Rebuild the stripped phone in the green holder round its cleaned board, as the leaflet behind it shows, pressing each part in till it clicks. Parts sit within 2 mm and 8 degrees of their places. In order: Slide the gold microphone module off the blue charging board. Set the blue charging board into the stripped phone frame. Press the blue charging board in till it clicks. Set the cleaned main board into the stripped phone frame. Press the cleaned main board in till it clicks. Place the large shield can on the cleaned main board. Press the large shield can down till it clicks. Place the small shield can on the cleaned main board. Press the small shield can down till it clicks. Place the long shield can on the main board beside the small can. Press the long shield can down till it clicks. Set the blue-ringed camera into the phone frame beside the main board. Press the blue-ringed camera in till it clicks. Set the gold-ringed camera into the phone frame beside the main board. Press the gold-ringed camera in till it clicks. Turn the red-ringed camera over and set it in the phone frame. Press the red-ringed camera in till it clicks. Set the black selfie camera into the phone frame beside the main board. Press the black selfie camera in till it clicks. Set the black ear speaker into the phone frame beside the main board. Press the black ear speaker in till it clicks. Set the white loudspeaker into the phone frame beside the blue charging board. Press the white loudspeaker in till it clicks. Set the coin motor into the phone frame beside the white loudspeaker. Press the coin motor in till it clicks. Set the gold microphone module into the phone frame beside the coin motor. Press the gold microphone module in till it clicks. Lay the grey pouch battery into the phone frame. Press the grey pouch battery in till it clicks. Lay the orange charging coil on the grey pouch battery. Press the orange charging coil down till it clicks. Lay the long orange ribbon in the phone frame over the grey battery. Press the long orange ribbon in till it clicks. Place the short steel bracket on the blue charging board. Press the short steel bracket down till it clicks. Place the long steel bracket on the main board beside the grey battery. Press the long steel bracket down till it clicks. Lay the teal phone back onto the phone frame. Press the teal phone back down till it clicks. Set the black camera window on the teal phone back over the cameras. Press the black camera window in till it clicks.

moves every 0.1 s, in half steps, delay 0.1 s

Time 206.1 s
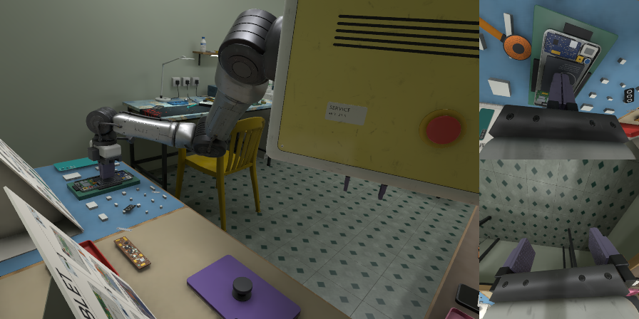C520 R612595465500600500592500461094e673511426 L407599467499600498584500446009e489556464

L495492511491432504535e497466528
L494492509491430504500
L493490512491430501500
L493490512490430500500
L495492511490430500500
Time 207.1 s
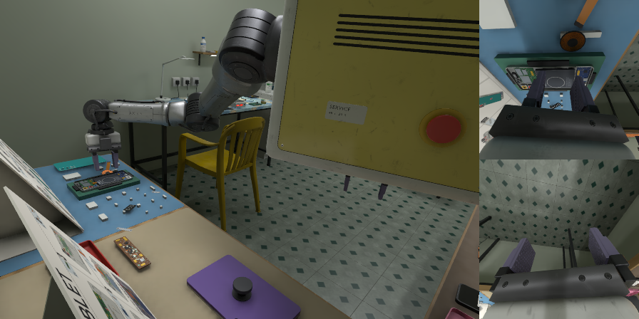C520 R612595465500600500592500461094e673511426 L404595473513598485576500565044e479540473

L495496511494428492500
L495496511494430492500e462464504
L492496510496430491500
L493496512497430492500
L494496509499430491500
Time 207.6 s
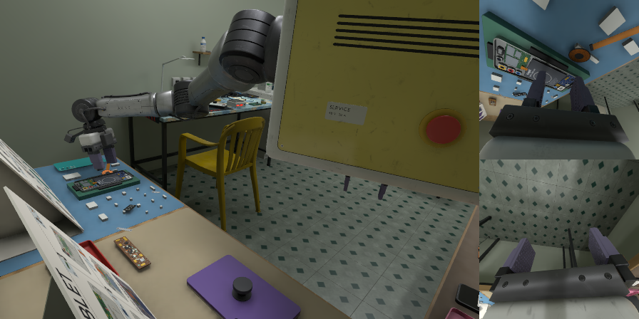C520 R612595465500600500592500461094e673511426 L402593476527596494521500598044e469532473

L495498511500430490500
L495498511500430490500
L495498511502430492500
L495500511504430492500
L495500511504430492500
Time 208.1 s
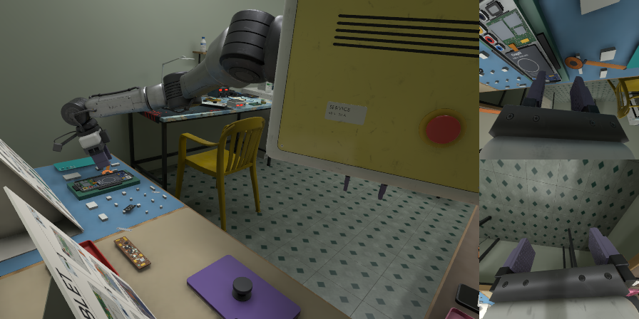C520 R612595465500600500592500461094e673511426 L401593478532593515459499591044e464526473

L495500511504430492500
L492502510505430494500e497470509
L495502511507430493500
L495502511508430494500
L495504511509430496500
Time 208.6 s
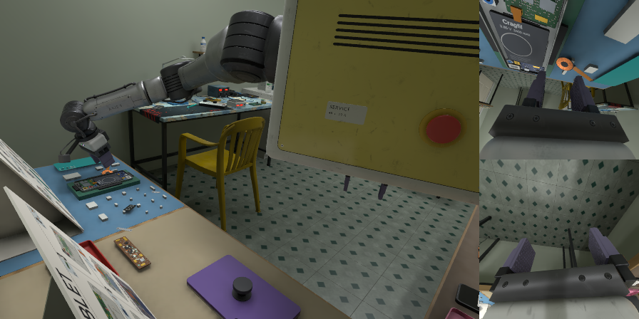C520 R612595465500600500592500461094e673511426 L399593481521590539412500548044e464519475

L495504511508430497500
L495504511509432499500
L495504511509430499500
L495506511510430500500
L495506511508430502500
